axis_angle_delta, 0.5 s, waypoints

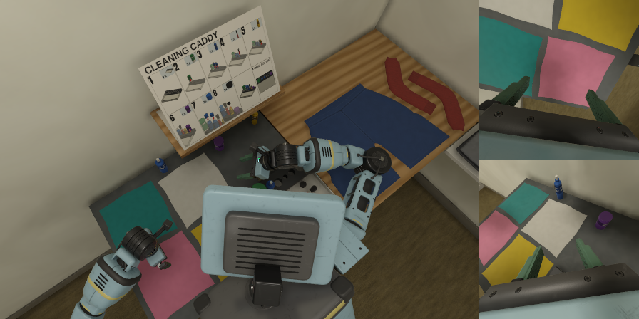R 500 -208 210, 49 51 -71, 71 -70 -1, 64. L 435 201 184, 0 0 -100, -100 0 0, 110. Base. Camera 185 43 1210, 32 -24 -92, -60 -80 0

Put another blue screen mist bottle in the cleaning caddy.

right position: 0.2 0.6 0.3; rotation: 0.43 -0.89 -0.16 0.1
left position: 0.0 -0.1 0.0; rotation: 0.39 -0.11 0.92 0.4
base: 0.0 0.0 0.0
